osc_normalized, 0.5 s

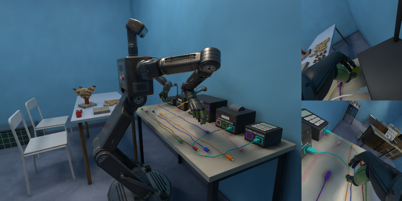R 303 -344 94, 8 -9 -99, -21 -98 8, 28, tips 15 25 124, 24 68 125, 6 68 125, -10 40 66, -22 39 60. L 442 389 43, 13 9 -99, 11 -99 -7, 8, tips 13 -32 125, 25 -58 126, 3 -53 126, -10 -43 56, -22 -42 51. Base. Camera -276 -1050 444, 35 91 -24, 93 -37 -5

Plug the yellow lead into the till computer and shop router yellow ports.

[-0.011, 0.000, 0.004, 0.000, 0.000, 0.000, 0.41, 0.000, 0.000, 0.000, 0.000, 0.000, 0.000, 0.000, 0.000, 0.000, 0.000, 0.000, 0.000, 0.000, 0.000, 0.000, -0.146, -0.009, -0.006, -0.017, -0.046, -0.015, 1.00, 0.000, 0.000, 0.000, 0.000, 0.000, 0.000, 0.000, 0.000, 0.000, 0.000, 0.000, 0.000, 0.000, 0.000, 0.000, -0.005, 0.000, 0.004]
